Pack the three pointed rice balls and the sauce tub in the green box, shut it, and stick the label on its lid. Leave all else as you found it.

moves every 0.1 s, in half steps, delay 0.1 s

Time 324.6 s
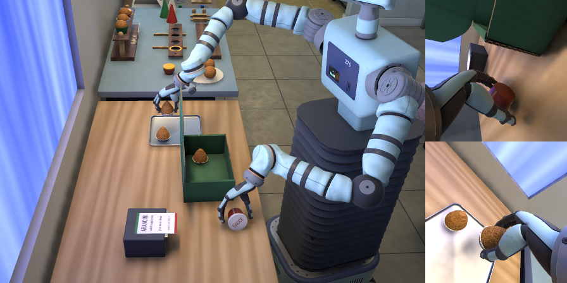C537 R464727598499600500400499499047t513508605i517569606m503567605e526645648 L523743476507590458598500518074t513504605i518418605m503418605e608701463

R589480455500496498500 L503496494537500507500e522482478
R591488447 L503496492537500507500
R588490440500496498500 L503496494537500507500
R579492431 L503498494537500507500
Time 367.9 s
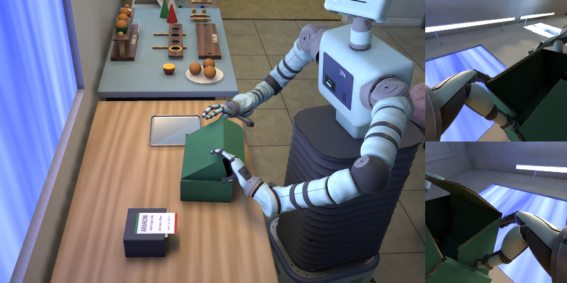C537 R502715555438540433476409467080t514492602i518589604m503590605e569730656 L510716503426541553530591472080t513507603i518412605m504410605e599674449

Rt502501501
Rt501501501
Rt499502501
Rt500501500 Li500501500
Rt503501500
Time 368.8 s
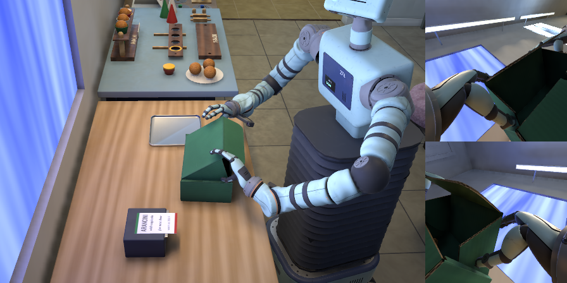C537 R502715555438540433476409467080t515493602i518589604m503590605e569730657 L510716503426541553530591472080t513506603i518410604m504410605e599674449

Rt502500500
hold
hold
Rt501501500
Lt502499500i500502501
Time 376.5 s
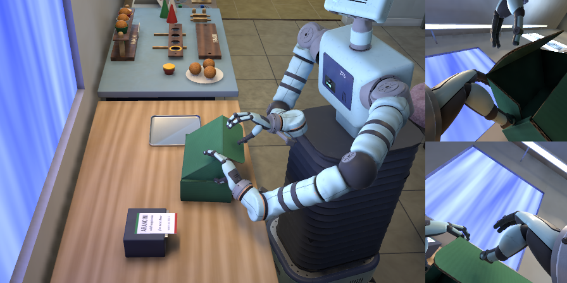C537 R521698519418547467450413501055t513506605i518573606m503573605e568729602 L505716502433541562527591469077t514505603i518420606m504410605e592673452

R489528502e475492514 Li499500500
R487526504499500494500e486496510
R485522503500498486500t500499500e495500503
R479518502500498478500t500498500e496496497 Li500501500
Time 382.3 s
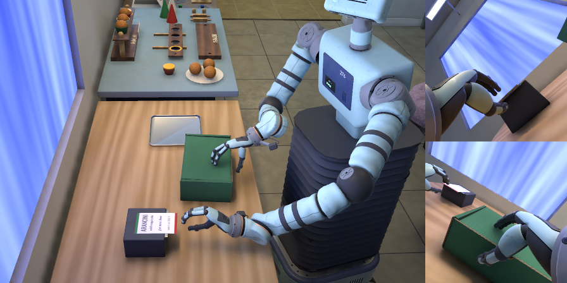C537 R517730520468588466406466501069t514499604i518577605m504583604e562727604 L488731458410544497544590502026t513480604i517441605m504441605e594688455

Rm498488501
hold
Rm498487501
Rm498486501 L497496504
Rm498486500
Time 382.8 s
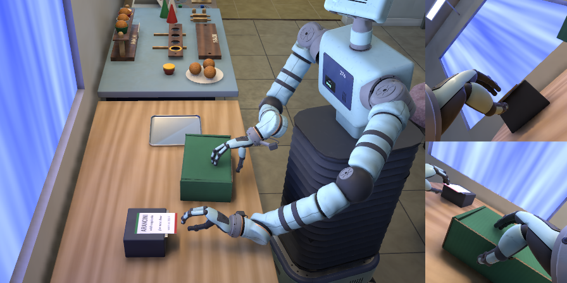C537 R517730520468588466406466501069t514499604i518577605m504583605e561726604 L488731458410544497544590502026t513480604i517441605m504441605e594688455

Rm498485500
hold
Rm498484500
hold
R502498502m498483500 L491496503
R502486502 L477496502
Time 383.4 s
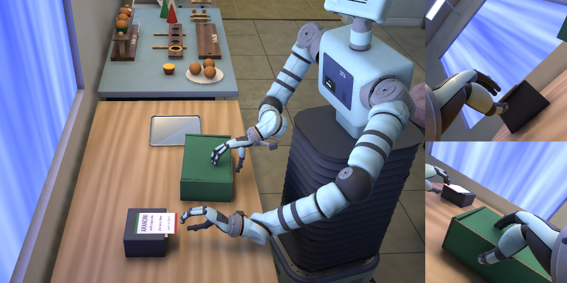C537 R516730520467588466406466500068t514499604i518577605m504582605e561726604 L487731458410544497544590502026t513480604i517441605m504441605e594688455

R496472510503496494500m499485499 L469496503
R490460523507486493500e478488508 L467496502
R490462525507484495500i500502500m501507500 L475494504
R495480515t499501500m501512501 L489494504
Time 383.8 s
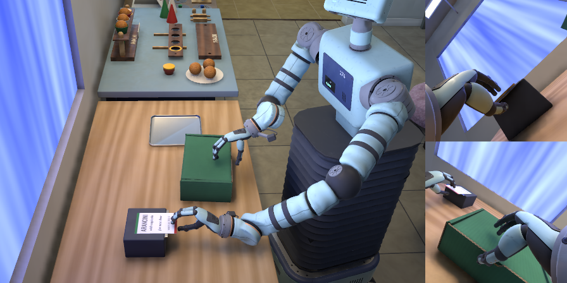C537 R515724522473590467405469493060t514499604i518577605m502566604e560726605 L480731458410544497544590502026t513480604i517441605m504441605e589689460

Rm501512501
hold
hold
hold
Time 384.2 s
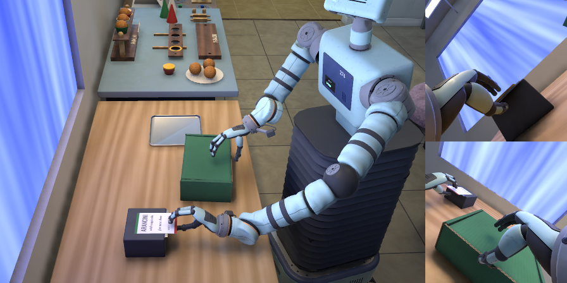C537 R515722523474591467405470491066t513500604i518579605m503578606e559725605 L479731458410544497544590502026t513480604i517441605m504441605e588690461

Lt500497500i500502500m500502500
Lt500494500i500504500m500504500
Lm500504500
Lt500495500i500504500m500504500
Lt500496500i500504500m500504500
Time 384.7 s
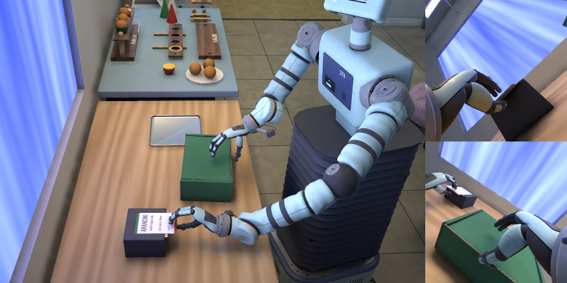C537 R515722523474591467405470491066t513500604i518579605m503579606e559725606 L479731458410544497544590502018t513475604i517445605m504445605e588690461

Lt500496500i500504500m500504500
Lt500496500i500504500m500505500
Lt500496500i500504500m500505500
Lt500496500i500504500m500505500
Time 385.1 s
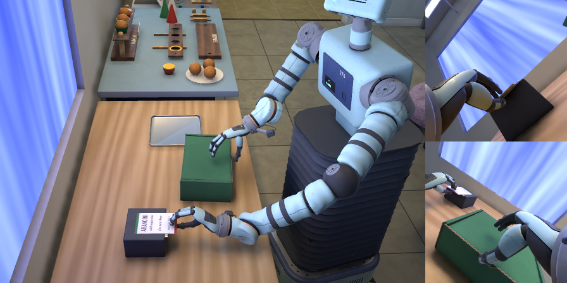C537 R515723523474591467405470491066t513500604i518579605m503579606e559725605 L479731458410544497544590502009t513471605i517449605m504450605e588690461

Lt500495500i500504500m500505500
Lt500495500i500505500m499500500
Lt500495500i500505500m500499500
R499496506502498500500 L502496502t500498500i500502500m500501500
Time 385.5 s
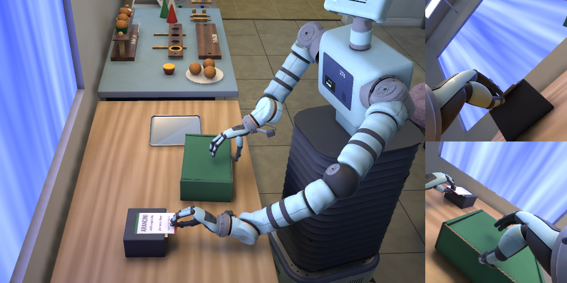C537 R515722523474591467405470491066t513500604i518579605m503579606e559725605 L479731458410544497544590502001t513466605i517453606m503453606e588690461

R492494521509488497500e472490523 L504484503t500496498i500503498m500503499
R484490536513476494500e447478546 L504468503
R480486545516472493500e440470554 L506444503t500495498i500504499m500504499e510462477
R481486548518470491500e451472550 L509420506e518446469
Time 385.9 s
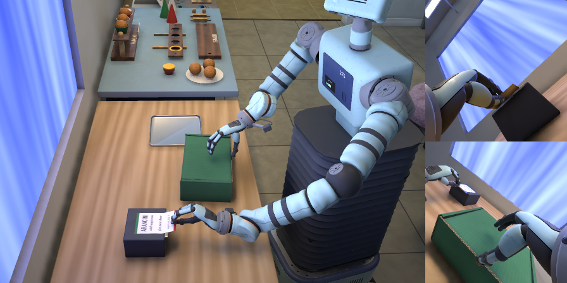C537 R512722528480594471406473478066t513500604i518579605m503579606e553723611 L479727458410544497544590502000t513465604i518455605m503454605e589688459

R482486546518470491500e462474544 L518408513i500502500e527442464
R482486544516472493500e466474541 L522408526e528446470
R482488544516472493500 L527432555
R480490543517470493500 L532462581500502502500
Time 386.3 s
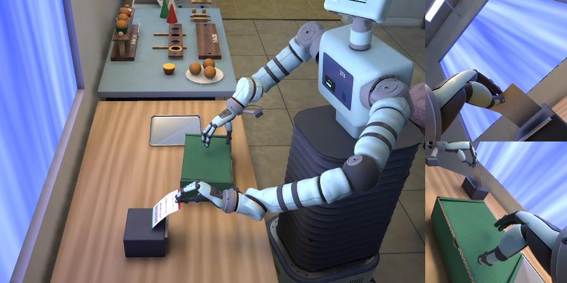C537 R508720538491598481413483454066t513500604i518579605m503579606e544717621 L483709462410544497544590502000t513465604i518455605m503456605e595675451

R478488543517470493500 L532482593500504502500
R480488543516472493500 L534492597500504502500
R482488546516472491500 L536498598
R482488546518472491500 L538498598500502502500e484514511
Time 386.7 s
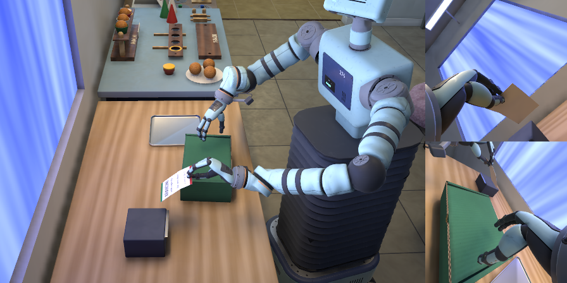C537 R504718548500600493425495434066t513500604i518579605m503579606e538711629 L490705482410543498543590501000t513465604i518455605m503456605e597674450

R480488543517470493500 L536498598500504502500e479516515
R481488541516472493500 L536498598500504502500e476522518
R486490534513478494500 L536498598
R492492525509484495500 L536496598500502502500
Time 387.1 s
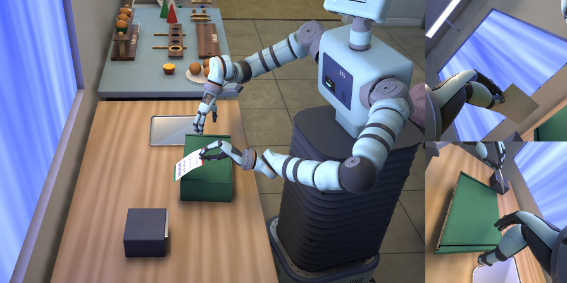C537 R500716557506600506441508420066t513500604i518579605m503579606e533705635 L498706504409542499542591500000t513465604i518455605m503456605e594677452

R496494513504492499500 L536496596500504502500
R501496504502498500500 L535498591500504502500
L529496576
L521496554
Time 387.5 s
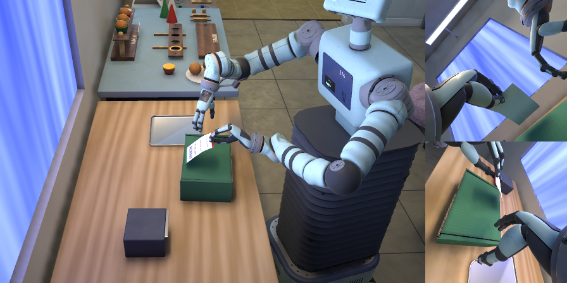C537 R499715560506599510446512417066t513500604i518579605m503579606e532702636 L506706524409542501542591499000t513465604i518455605m503456605e588685459

L511498528
L505498509500502502500
hold
hold
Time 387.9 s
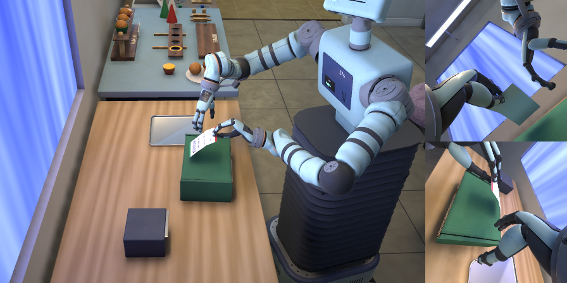C537 R499715560507599510446512417066t513500604i518579605m503579606e532702636 L508706530409541502541591499000t513465604i518455605m503456605e586689462

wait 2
R502498498 L502498498
R504496499 Le496492499
hold
R502496500
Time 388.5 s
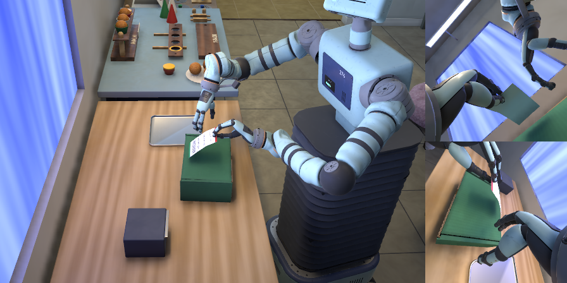C537 R499715560507599510446512417066t513500604i518579605m503579606e532702636 L508706529409541502541591499000t513465604i518455605m503456605e585689462

hold
Lt501496499m500503499
R500498486 L502502500
R495500457 L502512500496502499500
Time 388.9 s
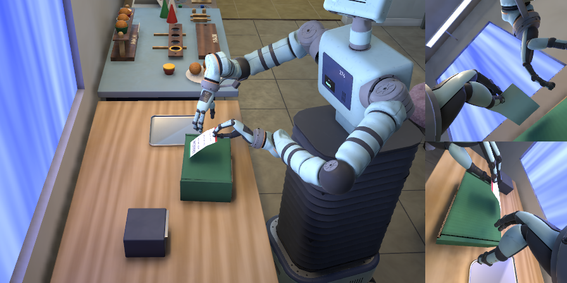C537 R499715559507599510445512417066t513500604i518579605m503579606e532702636 L508706529409541502541591499000t513465604i518455605m503456605e585688462

R493500436 L502524498494506499500
R492500432 L505534497494506499500
R492498432 L511536498494504499500
R493498434500498502500 L518532501496504497500
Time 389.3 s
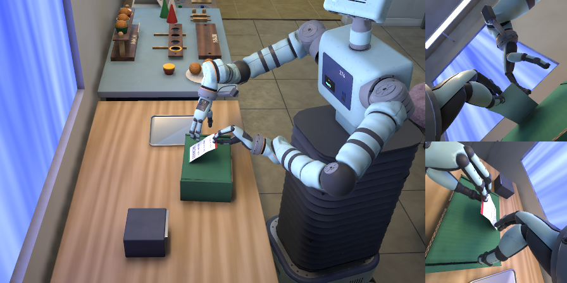C537 R497716546507599510446512417066t513500604i518579605m503579606e530700625 L508712529409541503541591494000t513466605i518455605m503457605e586690462

R497508449 L520530503501502494500
R502522476 L516526503501500494500
R507530497 L512522502499500494500
R510530504498500500500 L508514501499500494500
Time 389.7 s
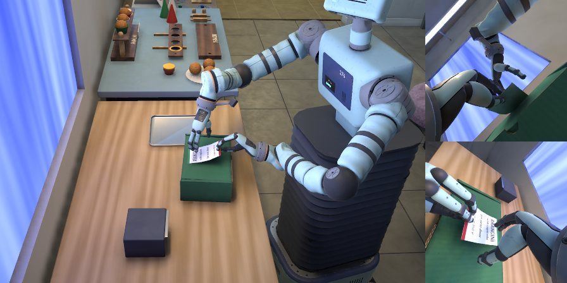C537 R496720537506599510446512417066t513500604i518579605m503579606e531699616 L511720529411545504545589493000t513466605i518455605m503457605e589693462

R508522503 L506508503
R504516501 L504502503500500498500
R502510500
R502506502m500501500
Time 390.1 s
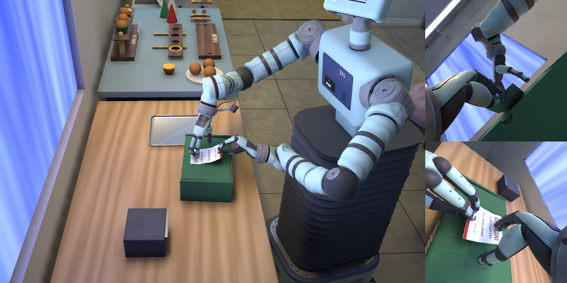C537 R497725537506599509446511417066t513500604i518579605m503578605e533702617 L512722529412547504547588493000t513466605i518455605m503457605e589694462

R502506502
R502506502
Rm500502501
hold
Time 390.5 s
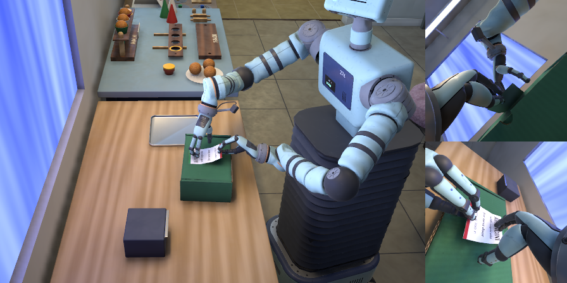C537 R497725537506599509446510416066t513500604i518579605m503578604e533702617 L512722529412547504547588493000t513466605i518455605m503457605e589694462

hold
Rm501503501 Lt500498499i500501499m500501499
Lt499500500i500501500m500501500
Lt500501500i500499500m500499500
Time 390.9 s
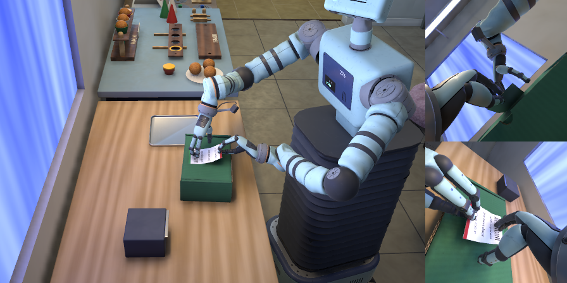C537 R497725537506599508446510416066t513500604i518579605m503578604e533703617 L512722529412547504547588493000t513466605i518455605m503456605e589694462

Ri499500500m501503502 Lt500502500i500498500m500498500
Lt500502500i500497500m500497500
Rm501504502 Lt500503500i500496500m500496500
Lt500509500i500492500m500491500
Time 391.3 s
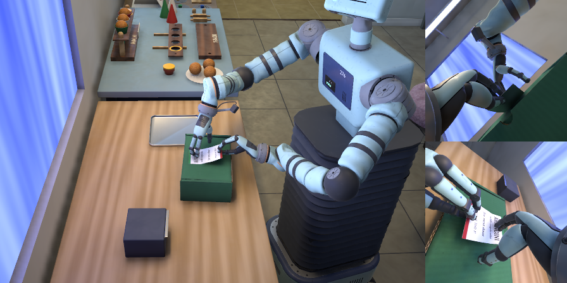C537 R497725537505599508446510416066t513500604i517579605m504578605e533703617 L512722529412547504547588493001t513468605i518453605m503454605e589694462

Lt500512499i500492500m500491500
Ri501500500 Lt500512499
Rm500505501 Lt499509499m500496500
hold
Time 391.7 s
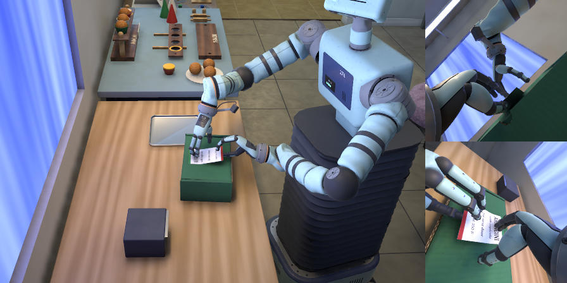C537 R497725537505600508446510416066t513500604i518579605m504578605e533703617 L512722529412547504547588493022t513479604i518445605m503445605e589694462

Lt499502499
Lt499500500
R502508502m500506501 L506496499t499499500
R502510502 Lt499498500
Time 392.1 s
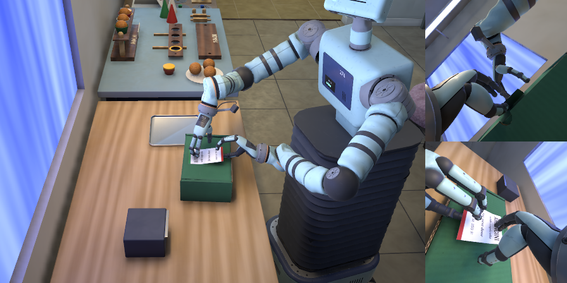C537 R497725537505600508446510416066t513500604i518579605m504578605e533703617 L512722529412547504547588493025t513482604i518445605m503444605e589694462

L506498499t499497500
L508498499t499497500
L506498501t500497501
Rm500506501 L504498501
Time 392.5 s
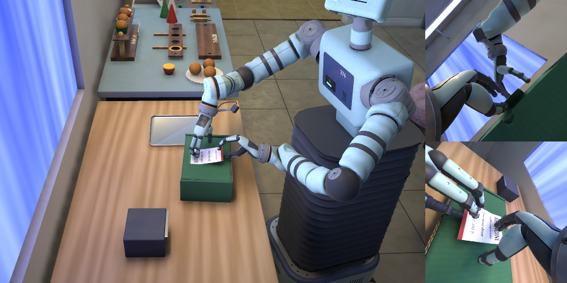C537 R497725537505600508446510416066t513500604i518579605m503579605e533703617 L514721529412547504547588493022t512479604i518445605m503444605e590694461

hold
hold
Rm501507500
hold
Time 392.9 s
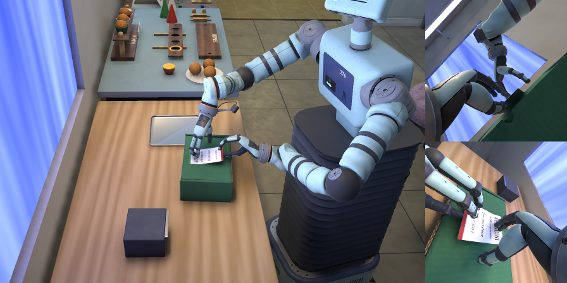C537 R497725537505600508446510416066t513500604i518579605m503579605e533703617 L514721529412547504547588493020t512477605i518445605m503444605e590694461

hold
R502508500
L498498500
Rm500507501
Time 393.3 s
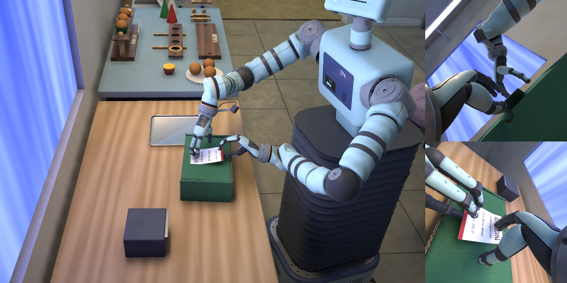C537 R497725537505600508446510416066t513500604i518579605m504579605e533703617 L514721529412547504547588493020t512477605i518445605m503444605e590694461

hold
hold
L502500500
Rm501508502 L504500499
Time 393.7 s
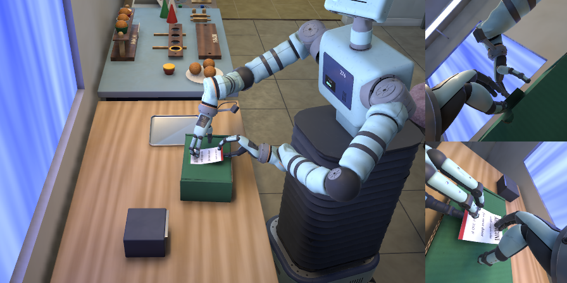C537 R497725537505600508446510416066t513500604i518579605m503579605e533703617 L514721529412547504547588493020t512477605i518445605m503444605e590694461

L506498499
L506498499
L508498499
L514498500
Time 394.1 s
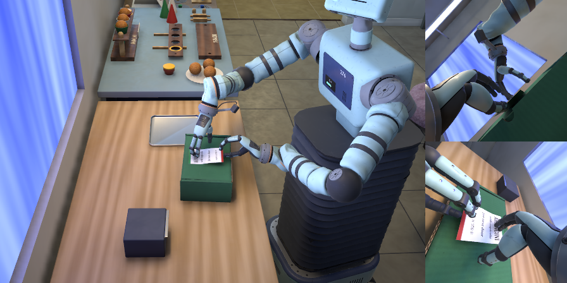C537 R497725537505600508446510416066t513500604i518579605m503579606e533703617 L515722529412547504547588493020t512477605i518445605m503444605e590694461

L527496499e507498493
R502508500 L538492494
R502496500m501509500 L538482478
R506486501e499496492 L536472456
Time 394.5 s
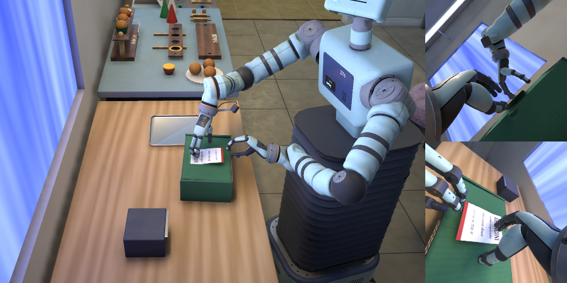C537 R497725537505600508446510417067t513500604i518579605m503579606e533703617 L521720528412547504547588493020t512477605i518445605m503444605e593694459

R532486502 L524468433500502498500
R559492502m500496500 L512468421501504496500
R544506504m499493500 L499470414501504492500
R518518503 L488476408500506490500
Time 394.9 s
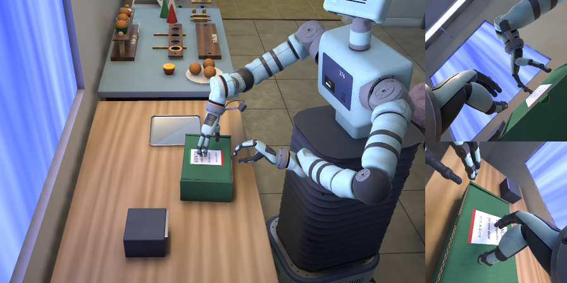C537 R505724537506599509446511417069t513500604i518579605m504585606e534704618 L525714512413550506549587492020t512477605i518445605m503444605e603683449

R502516502m499496499 L480480407500508490500
R499508504 L478480405502506488500
R499496504 L480480405502506488500
R506484503m500497501 L481480409502506488500
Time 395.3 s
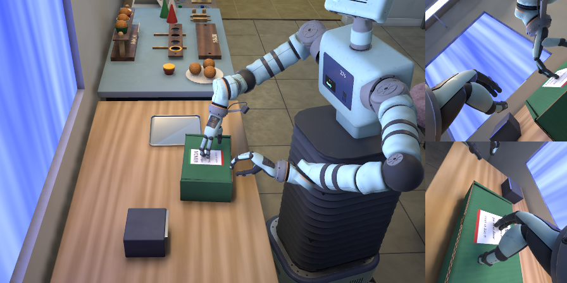C537 R505725537506599509446511416068t513500604i518579605m503581604e535706618 L521710491418557511556582490020t512477605i518445605m503444605e614666442

R536484502 L486484429502506490500e521464498
R562494503m500500501 L493486450501504494500e510478500
R548508504 L498490475
R518518503
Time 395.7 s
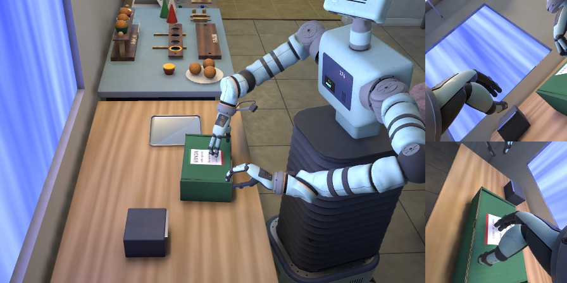C537 R514724537506599509446511416066t513500604i518579605m503579605e535707619 L518708476423562515561579489020t512477605i518445605m503444605e621658441

R502514500 L500498502
hold
R500496502
R500484500
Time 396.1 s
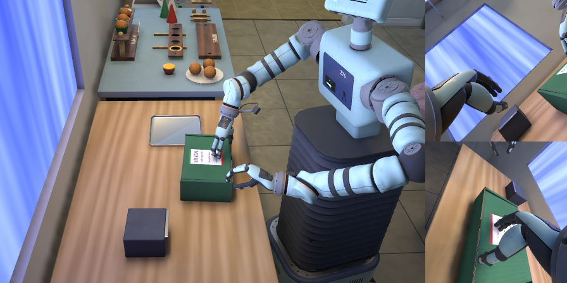C537 R515725537506599509446511416066t513500604i518579605m503578605e536708619 L519708476423562515560579489020t512477605i518445605m503444605e621658441

R501482480m501501500
R502492464
R501508474
R501518492
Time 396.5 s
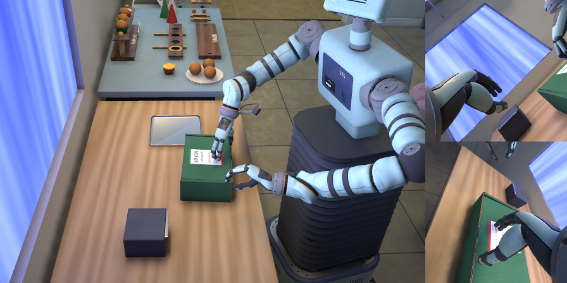C537 R515724531507599510446512416067t513500604i518579605m504579605e535706615 L518708476423562515561579489020t512477605i518445605m503444605e621658441

R502512502
R501506504
R499494504m500500501
R493484503
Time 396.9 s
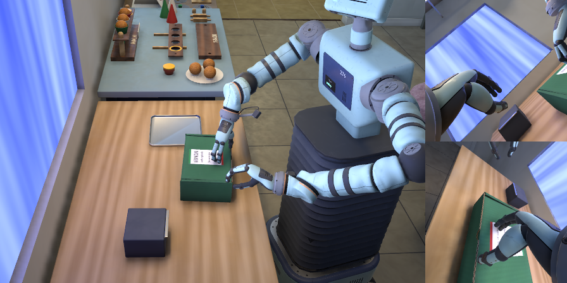C537 R515725531506599509446511416067t513500604i518579605m504580605e536707614 L519708476423561515560579489020t512477605i518445605m503444605e621658441

R465482502
R440490504
R459506505
R487516504
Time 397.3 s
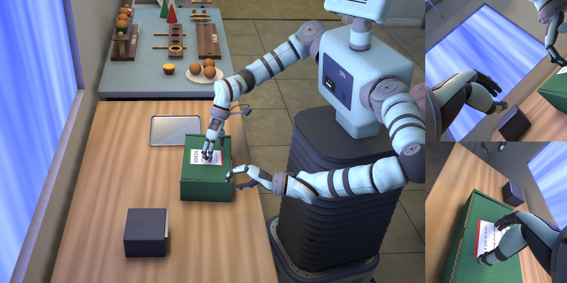C537 R506724531507599510446512417067t513500604i518579605m504579606e534703613 L518708476423562515561579489020t512477605i518445605m503444605e621658441

R499512504
hold
R501494504
R493484503
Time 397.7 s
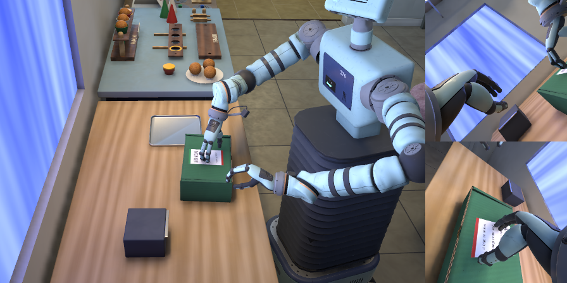C537 R505725531506599509446511416067t513500604i518579605m504580605e534704613 L519708476422561515560579489020t512477605i518445605m503444605e621658441

R465482502
R440490504
R459506505
R487516504
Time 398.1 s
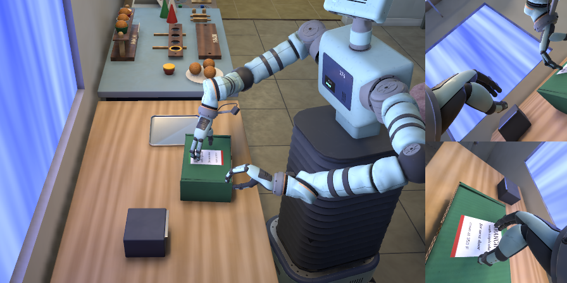C537 R496723531507599510446512417067t513500604i518579605m504579606e532700612 L518708476423562515561579489020t512477605i518445605m503444605e621658441

R500512502
R502508502
hold
R501508504
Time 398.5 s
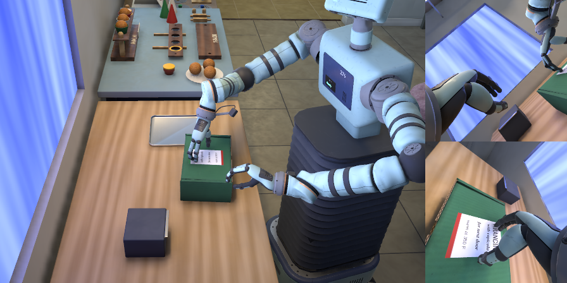C537 R496725531506599509446511416066t513500604i518579605m504578605e533700612 L519708476423561515560579489020t512477605i518445605m503444605e621658441

hold
Rm500502501
hold
Ri499500500
Rm500502501 L499496504
L499494506
Rm500503502
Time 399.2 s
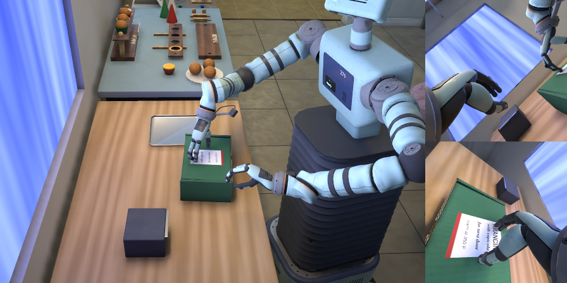C537 R496725531505599509446510416066t513500604i517579605m504578605e533700612 L518708476423562515560579489020t512477605i518445605m503444605e621658441

hold
hold
R502494502 L500498502t500505500i500494500m500495500
R502484511 Lt500511500i500489500m500489500
R502484549e498510532 Lt500516500i500484500m500485500
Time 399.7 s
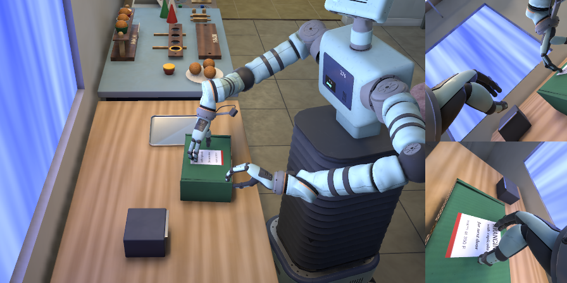C537 R496724531506599509446511416067t513500604i517579605m504580606e533700612 L518708477423562515560579489022t512478605i518444605m503443605e621658441

R504492582m500499499 Lt500518500i500482500m500482500
R503506562m500498499 Lt500519500i500482500m500482500
R502518525 Lt501518499i500485500m500482500
R501514504 Lt501513498i500490499m500487500
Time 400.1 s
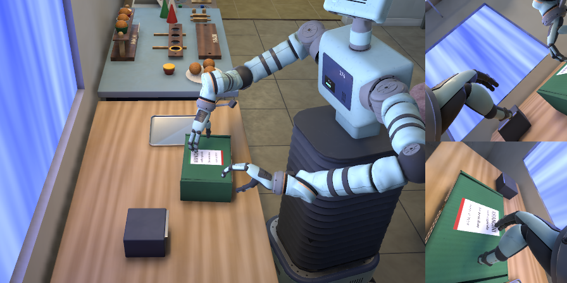C537 R496724543506599509446511416067t513500604i517579605m504580606e533704621 L518708477423562515560579489062t512498605i518423606m503423605e621658441

Li500493498
R502494502 Lt500503499
R508484503
R538484503 Li500499500
